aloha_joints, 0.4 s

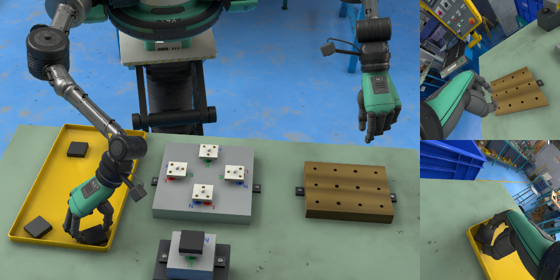R joints 96 20 -100 56 59 -93 110, 660 -224 19, 0 -1 -100, 30 -95 0, 38, tips 15 21 124, 24 74 125, 7 74 125, -10 40 62, -21 40 56. L joints 108 71 -90 91 81 -65 20, 587 392 165, -1 1 -100, -100 2 1, 13, tips 15 -27 124, 15 -67 126, 7 -44 74, -10 -40 66, -21 -39 60. Torso joints 229. Base. Camera 1456 -86 997, -73 11 -68, 15 99 0
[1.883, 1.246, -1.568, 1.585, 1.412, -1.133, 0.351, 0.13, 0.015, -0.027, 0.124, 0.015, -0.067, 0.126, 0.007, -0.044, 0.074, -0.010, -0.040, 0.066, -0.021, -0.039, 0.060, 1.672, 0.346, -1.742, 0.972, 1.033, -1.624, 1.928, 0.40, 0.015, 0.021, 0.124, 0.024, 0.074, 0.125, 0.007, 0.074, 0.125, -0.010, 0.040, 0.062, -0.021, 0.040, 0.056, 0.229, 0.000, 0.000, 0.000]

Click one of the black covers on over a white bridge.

[1.883, 1.247, -1.568, 1.586, 1.412, -1.133, 0.352, 0.13, 0.015, -0.027, 0.124, 0.015, -0.067, 0.126, 0.006, -0.044, 0.073, -0.010, -0.040, 0.067, -0.021, -0.039, 0.060, 1.734, 0.370, -1.708, 1.029, 1.039, -1.687, 1.895, 0.24, 0.018, 0.055, 0.113, 0.021, 0.055, 0.120, 0.006, 0.056, 0.119, -0.010, 0.041, 0.058, -0.021, 0.040, 0.053, 0.229, 0.000, 0.000, 0.000]
